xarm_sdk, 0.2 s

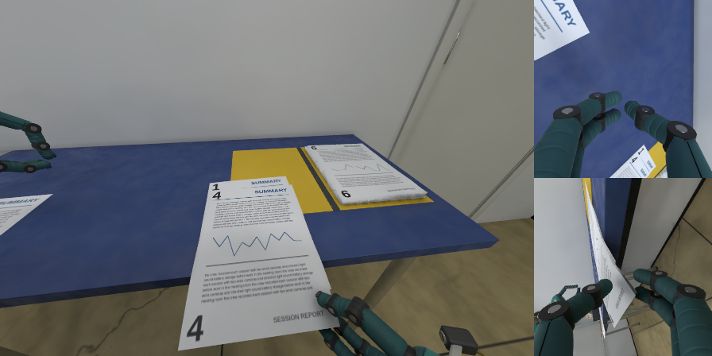R 291 -86 742, 71 63 -32, -24 -22 -95, 24, tips 0 -21 146, 12 20 147, -12 20 147. L 509 451 867, 47 -19 -86, 81 -30 50, 3, tips 0 11 145, 12 -10 147, -12 -10 147. Base. Head 0 35. Camera 196 0 1038, 82 0 -57, 0 -100 0
right.set_servo_cartesian([290.8, -86.2, 742.0, -108.9, -0.5, -48.2])
right.set_gripper_position(160)
right.move_thumb(0.0, -20.9, 145.6)
right.move_index(11.5, 19.9, 146.6)
right.move_middle(-11.5, 19.7, 146.7)
left.set_servo_cartesian([508.7, 451.4, 867.4, 149.9, 0.8, 69.5])
left.set_gripper_position(20)
left.move_thumb(0.0, 10.5, 145.0)
left.move_index(11.5, -9.7, 146.9)
left.move_middle(-11.5, -9.5, 146.6)
base.move(0.0, 0.0, 0.0)
head.move(0.0, 35.0)

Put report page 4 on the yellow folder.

right.set_servo_cartesian([291.8, -86.2, 743.0, -108.8, -0.5, -48.2])
right.move_thumb(0.0, -21.0, 145.6)
right.move_index(11.5, 20.0, 146.5)
right.move_middle(-11.5, 19.8, 146.7)
left.set_gripper_position(23)
left.move_thumb(0.0, 10.7, 145.1)
left.move_index(11.5, -9.6, 146.9)
left.move_middle(-11.5, -9.2, 146.5)
base.move(-0.1, 0.0, 0.0)
